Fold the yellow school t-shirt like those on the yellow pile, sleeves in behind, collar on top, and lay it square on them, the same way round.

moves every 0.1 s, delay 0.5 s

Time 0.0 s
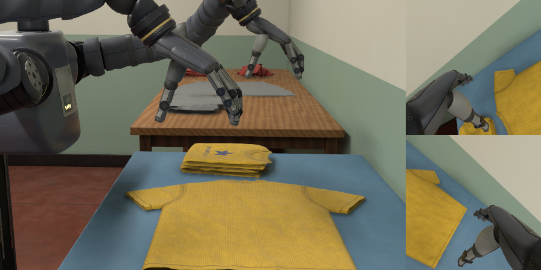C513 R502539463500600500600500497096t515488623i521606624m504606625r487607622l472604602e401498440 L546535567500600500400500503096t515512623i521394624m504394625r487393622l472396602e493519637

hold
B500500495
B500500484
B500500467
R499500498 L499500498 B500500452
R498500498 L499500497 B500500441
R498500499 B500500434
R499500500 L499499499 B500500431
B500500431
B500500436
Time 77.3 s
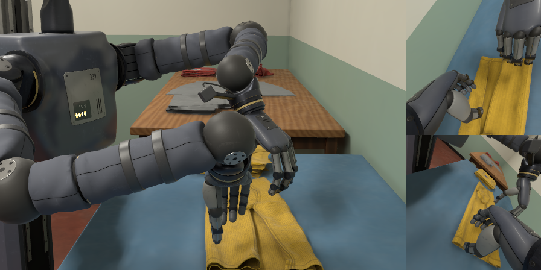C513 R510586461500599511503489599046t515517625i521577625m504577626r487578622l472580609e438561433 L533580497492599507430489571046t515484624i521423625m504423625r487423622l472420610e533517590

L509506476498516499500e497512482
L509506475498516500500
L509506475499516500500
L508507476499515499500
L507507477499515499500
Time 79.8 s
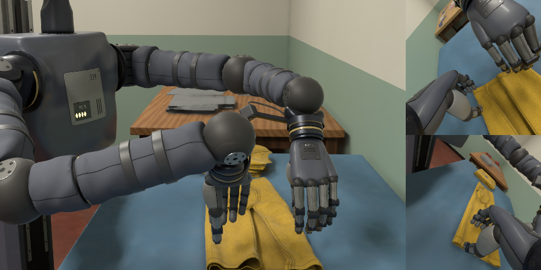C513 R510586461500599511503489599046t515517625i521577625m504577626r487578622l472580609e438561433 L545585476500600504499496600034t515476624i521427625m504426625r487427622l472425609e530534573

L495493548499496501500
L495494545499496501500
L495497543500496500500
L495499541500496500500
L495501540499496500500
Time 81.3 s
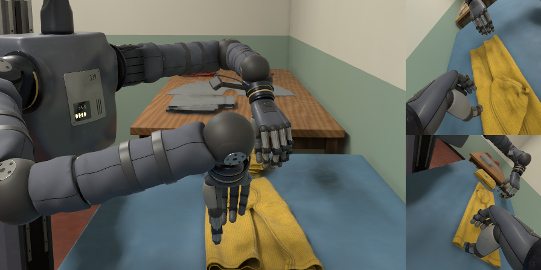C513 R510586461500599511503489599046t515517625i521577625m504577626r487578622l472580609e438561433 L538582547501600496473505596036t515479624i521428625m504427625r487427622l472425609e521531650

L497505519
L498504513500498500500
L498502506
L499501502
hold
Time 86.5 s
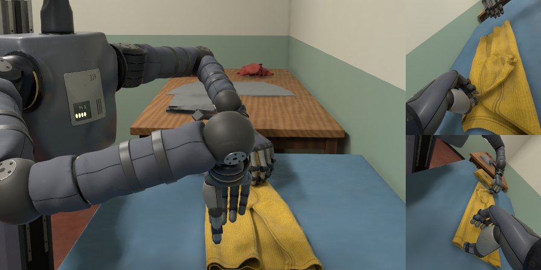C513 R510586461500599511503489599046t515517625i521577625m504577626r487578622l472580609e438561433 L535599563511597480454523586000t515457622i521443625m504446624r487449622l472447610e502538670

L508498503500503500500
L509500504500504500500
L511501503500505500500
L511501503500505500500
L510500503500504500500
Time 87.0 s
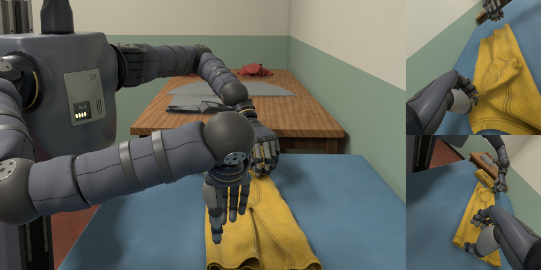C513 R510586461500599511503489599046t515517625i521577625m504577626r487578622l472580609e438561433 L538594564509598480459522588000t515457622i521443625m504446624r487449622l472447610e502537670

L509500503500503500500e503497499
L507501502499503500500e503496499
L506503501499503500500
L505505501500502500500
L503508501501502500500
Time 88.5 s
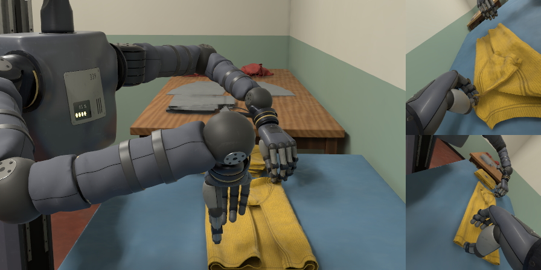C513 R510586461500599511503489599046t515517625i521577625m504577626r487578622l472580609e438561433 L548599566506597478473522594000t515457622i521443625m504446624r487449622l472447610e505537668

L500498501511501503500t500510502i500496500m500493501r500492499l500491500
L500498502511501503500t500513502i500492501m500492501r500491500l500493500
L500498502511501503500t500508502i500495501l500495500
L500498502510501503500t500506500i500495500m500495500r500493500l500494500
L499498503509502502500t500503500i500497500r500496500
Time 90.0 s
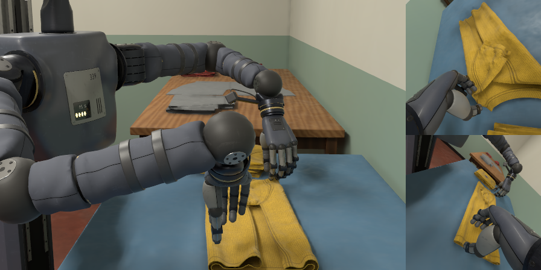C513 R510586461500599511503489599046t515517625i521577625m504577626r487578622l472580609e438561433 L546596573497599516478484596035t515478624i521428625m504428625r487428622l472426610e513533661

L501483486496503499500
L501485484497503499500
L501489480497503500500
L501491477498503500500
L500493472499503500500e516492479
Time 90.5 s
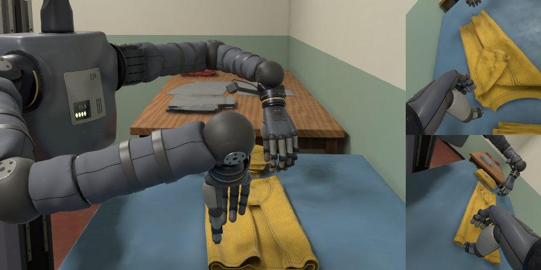C513 R510586461500599511503489599046t515517625i521577625m504577626r487578622l472580609e438561433 L547589570498599512483488598046t515483624i521423625m504423625r487422622l472421610e513532660

L500493467499502500500
L500493462499502499500
L501494459499502499500
L500495458499503500500
L500495457499503500500
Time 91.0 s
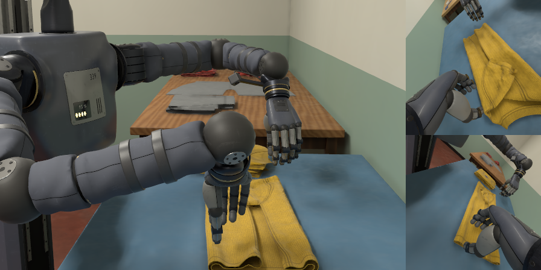C513 R510586461500599511503489599046t515517625i521577625m504577626r487578622l472580609e438561433 L547583558499600508489492599046t515484624i521423625m504423625r487422622l472421610e520530653

L500496456499502500500
L499497456499502500500e513495461
L499498458e510494463
L499498460499501499500
L499500461499502499500
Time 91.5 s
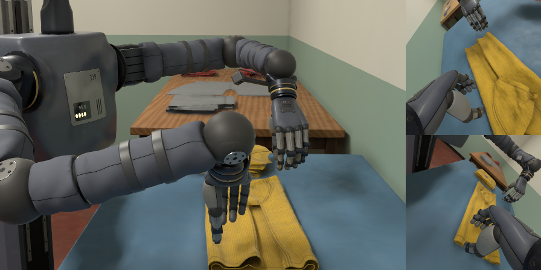C513 R510586461500599511503489599046t515517625i521577625m504577626r487578622l472580609e438561433 L547579536499600506493494600046t515484624i521423625m504423625r487422622l472421610e530528634

L499502460499502500500
L499504459500502500500
L499505458e500501459
L499506457499502499500e498502457
L499507457e496505456
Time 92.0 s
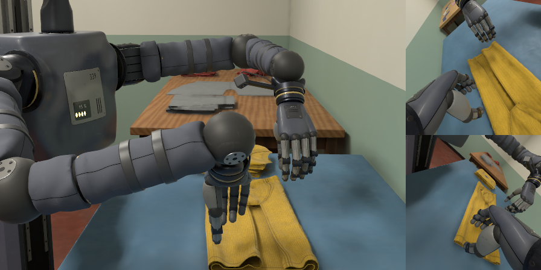C513 R510586461500599511503489599046t515517625i521577625m504577626r487578622l472580609e438561433 L547579511500600505497495600046t515484624i521423625m504423625r487422622l472421610e535526613

L499509458500501500500e493509456
L499509460500501500500e490508458
Re500499499 L499509462
L500507464499502499500
L499507469
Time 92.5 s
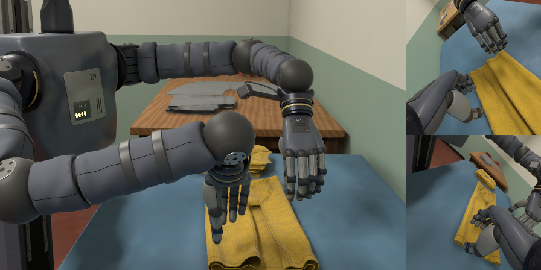C513 R510586461500599511503489599046t515517625i521577625m504577626r487578622l472580609e438560433 L546582487500600505500495600046t515484624i521423625m504423625r487422622l472421610e534528589

L499508474
R500500500 L500506479
L499505485500501500500
L500502493
L500500498
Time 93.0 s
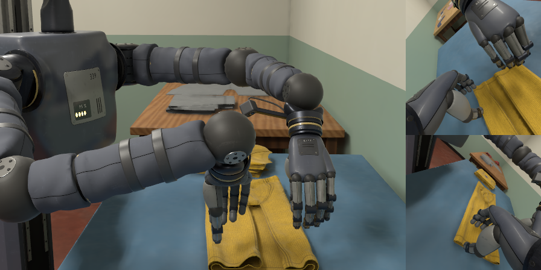C513 R510586461500599511503489599046t515517625i521577625m504577626r487578622l472580609e437560433 L545586469500600505503495600046t515484624i521423625m504423625r487422622l472421610e527533567

hold
hold
R501506501 L501505499
R502513501 L502510497
R503518502 L502514496
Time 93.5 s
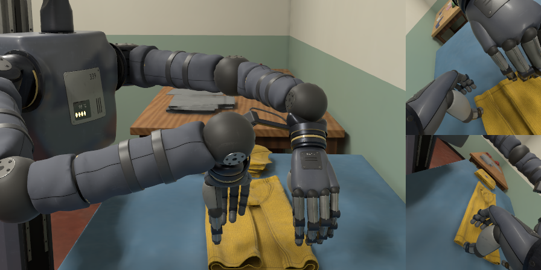C513 R510586461500599511503489599046t515517625i521577625m504577626r487578622l472580609e437560433 L545588463500600505503495600046t515484624i521423625m504423625r487422622l472421610e522535559

R503520502 L503515496501500500500
R502518502 L503514497
R501515501 L501513498
R500513500 L501510499
R500510500 L500509500
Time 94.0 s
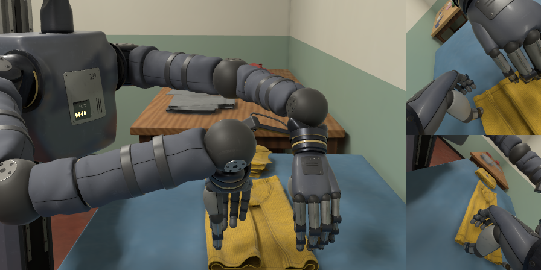C513 R511591461500599511503489599046t515517625i521577625m504577626r487578622l472580609e438562433 L546592461500600505503495600046t515484624i521423625m504423625r487422622l472421610e521538557

R500508501 L499508500
R500508501 L500508500
R500507500 L500507500
R500506500 L500506500
R500504500 L500504500
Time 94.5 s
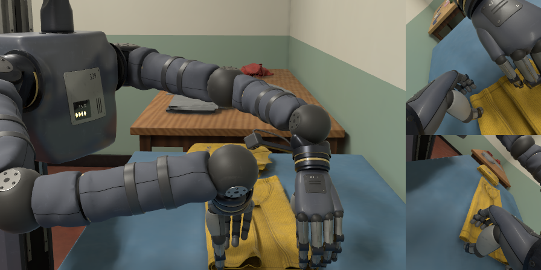C513 R511599461500599511503489599046t515517625i521577625m504577626r487578622l472580609e437565435 L546599461500600506504494600046t515484624i521423625m504423625r487422622l472421610e518542553

R500503500t500502500m500499500r500497500l500497500 L500502500t500498500r500503500l501502500
R500503501501500500500t501507499i500497499m500498499r500494500l500494500 L500501501t501493500i500503500m500502500r500506500l501505500
R500503502502500500500t501513498i500494499m500497499 L500501502501500500500t501487498i500506499m500503499
R500503502503500500500t502519497i500492499m500496499 L501501502502500500500t501482497i500510499m500505499l500504500
R500502502503500500500m500496499r500498500l501498500 L501501502502500500500m500505499r500503500l500503500
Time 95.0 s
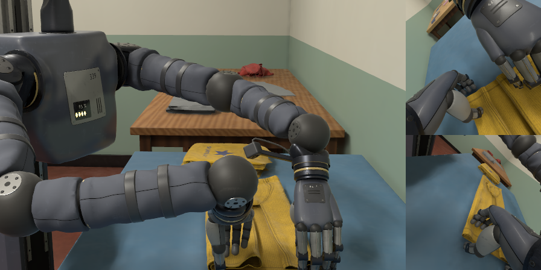C513 R511602461500599511503489599046t515517624i521577625m504577626r487578622l472580609e437567435 L546602460500600506503494600046t515483624i521423625m504423625r487422622l472421610e518544553

R500501502503500500500t501514497i499492499m500494499r500497500l501497500 L500501502502500500500t501486496i500509498m500506499r500503500l500504500
R500500502503500500500t500510497i499492499m500494499r500496500l500496500 Lt501489497i500508498m500506499r500505500l500505500
R500500502503500500500t500508498i500493499m500494500r500495500l500495500 L500500502502500500500i500507499m500506500r500505500l500505500
R500501502504500500500t500506499i500494499m500495500r500495500l500495500 L500500502502500500500t500494499r500504500
R500501501504500500500i500495499m500496500r500496500l500496500 L500501501502500499500t500495499i500505500m500504500r500504500l500504500
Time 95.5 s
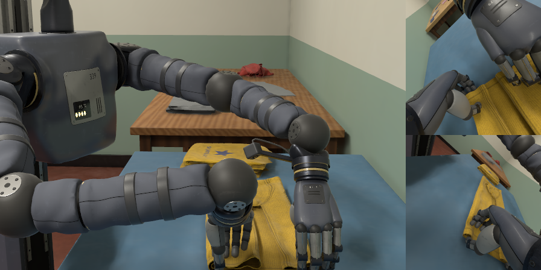C513 R511603462500599514503486599023t516533622i521570624m504573624r487572622l472574609e437568436 L547603461500600508503492600023t516467622i521431625m504427624r487429622l473427610e518544553

R500500501504500500500t501504499i500495499m500496500r500496500l500496500 L500501501502500500500t500495499i500505499m500504499r500504500l500504500
R500500501504500500500t501505498i500495499r500496500l500496500 L500501502503500500500t500494498i500506498m500504499r500504500l500504499
R500501501504500500500i500495499m500497499 L500501502503500500500m500504499r500503500
R500501501505500500500t501505498i500495499m500497499r500497500l500498500 L501501502504500500500t500494498i499506499r500502500l500502500
R500501501506500500500i500494499l500498500 L501501501505500500500
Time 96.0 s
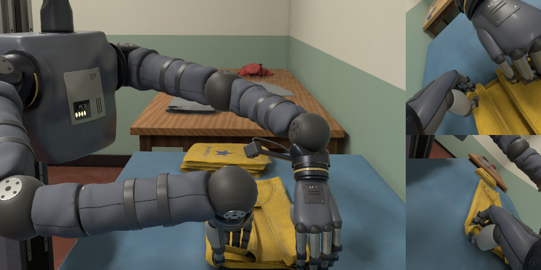C513 R511603463501598520503480598005t516543620i521562623m504565624r487565622l472567609e437569436 L547603462500599511503489599006t517458620i521438624m504435624r487435622l473433610e517543552

R500501501507500500500t501506499 L500501500506500499500t500494498m500502500r500501500l500502500
R501501501506500500500m500498500r500499500 L500502501506500499500t500493498i500506498m500503500r500502500
R501501501504500500500t501507498i499494498m500497500r500499500l500499500 L500502502i500507498l500502500
Rt500507497i499493498m500496500r500498500l500498500 Lt501492497r500502500
Ri500492498m500496499 Lt501491497i500507498m501503499l500502500
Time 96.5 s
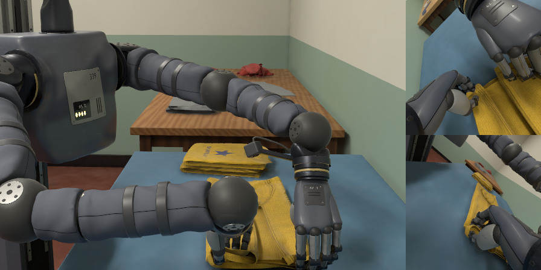C513 R511603464501595530503470595002t516544620i521560624m504561623r487560622l472562609e437570437 L547603463500598519503481598003t516457620i520440624m504439623r487440622l472438609e513542547

Rt501508497r500498500 Li500508498r500501500
Rm500496499l500499500 Lr500501500
Ri499492497
Rt501509497i499491497r500499500l500499500 Lt501490496m500503499r500501500l500501500
Li500508497
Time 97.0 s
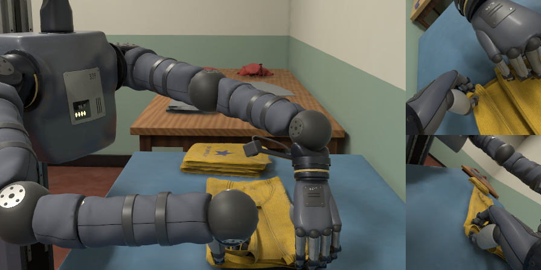C513 R511603465501594535503465594001t516544621i521560625m504560624r487558622l472560609e438571438 L546602464501597523503477597002t516457621i521440624m504440624r487442622l472440609e508542542

Rm500496498r500498500l500499500
Rt501510496m500495498
Ri500490497
hold
Rl501499500
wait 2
R500497501 L500497500
R500491501 L500492500
R500486501499500500500 L501486501m500503499
R499482502498500500500e499491494 L500482502499500500500
R499478504497500500500 L500478504498500500500t500490496
R500475506497500500500 L500475506498500501500i499509497r500501500e518483519
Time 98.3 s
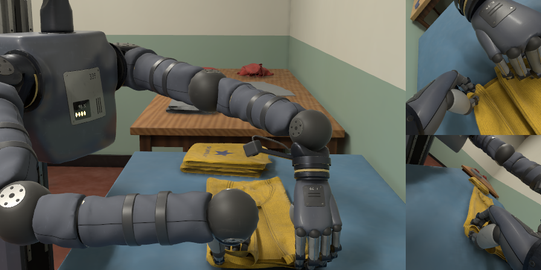C513 R511603465501594535503465594000t516544621i521560625m504560625r487556622l473557609e438571438 L546602464501597523503477597001t517457621i521440624m505441624r487443622l472442609e509541543

R500474508497500500500 L500473508498500501500e517483521
R499473510497500500500 L499473510498500500500e517485523
R500473512497500500500 L499474512498500500500m500504499e516484523
R500475515497500500500 L500475514498500500500
R500476517496500500500 L500475516497500501500
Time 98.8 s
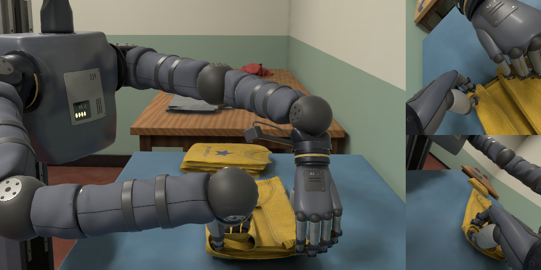C513 R511594466501595532503468595000t516544621i521560625m504560625r487556622l473557609e438567435 L547593465501598521503479598001t517456621i521440624m504441624r487443622l472442609e516536549

R500476518496500500500 L500476518496500501500l500501500
R500477519496500500500 L500477520496500500500
R500478521496500500500 L500478521497500500500
R500479523496500500500 L500479522497500501500
R500480524496500500500 L500481523497500501500e508489531
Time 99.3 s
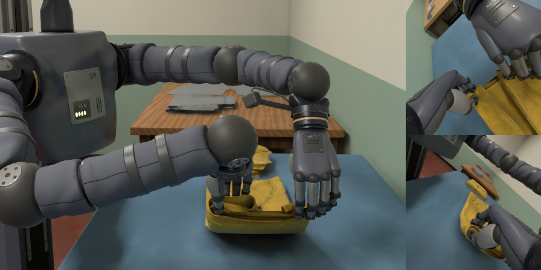C513 R511578473501597525503475597000t516544621i521560625m504560625r487556622l473557609e440562434 L546578472500599517503483599001t516457621i521440624m504441624r487444622l472442609e525527562

R500482525496500500500 L500482525497500500500
R499483526496500500500 L500484527497500500500
R499485527496500500500e514487506 L500485528497500501500
R500487529496500500500 L501486529497500501500
R500488530496500500500 L501488529497500500500
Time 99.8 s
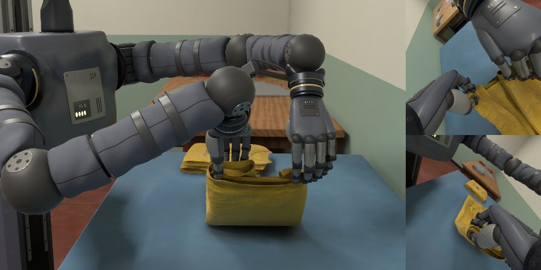C513 R511567483501598518503482598000t516544622i521560625m504559625r487556622l473557609e445557436 L547567482500599510503490599001t516457621i521440624m504441624r487444622l472443609e531522579

R500489530496500500500 L500490530496500500500
R500491530496500500500 L500491530496500500500
R500493531496500500500i499490497r500499499 L500493531497500501500
R500495532496500500500 L500495532497500501500e497500535
R500495532496500500500r500499500 L500497532497500500500
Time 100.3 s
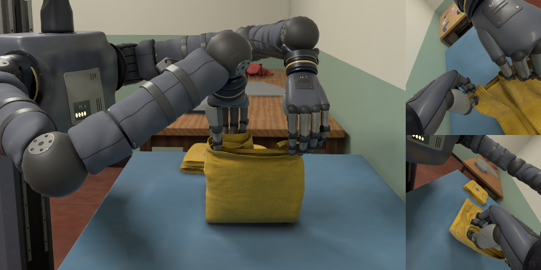C513 R511559498500600510503490599000t516544622i521559625m504559625r487556622l473557609e453551440 L547559497500600504503496600001t516457621i521440625m504441624r487444622l472443609e534519597

R500498532496500500500t501512495m500495498l500499500 L500498532497500500500
R500500532497500500500 L500500531497500501500
R500502532497500500500 L501502531497500501500
R500502530497500500500 L501503530496500500500
R500502519 L500502520
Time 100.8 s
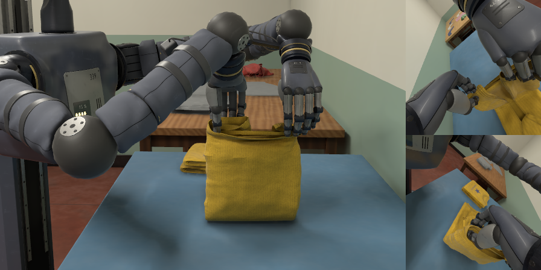C513 R512555514500600502503498600000t516544622i521559625m504559625r487555621l473557609e463546447 L547555513500600497503503600001t516456621i521440625m504441624r487444622l472443609e534520617

R499501507
hold
hold
hold
hold
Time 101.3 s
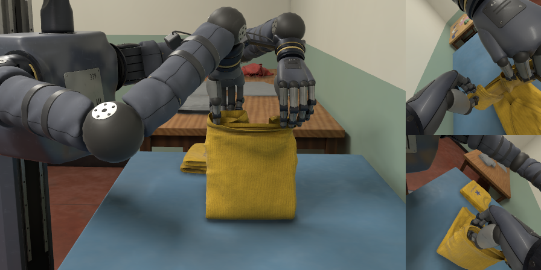C513 R512556532500600495503505600000t516544622i521559625m503559624r487554622l473556609e471544456 L548556530500600490503510599001t516456621i521440625m504441624r487444622l472443609e530525633

L500500501
R500499500
hold
L500499501
hold
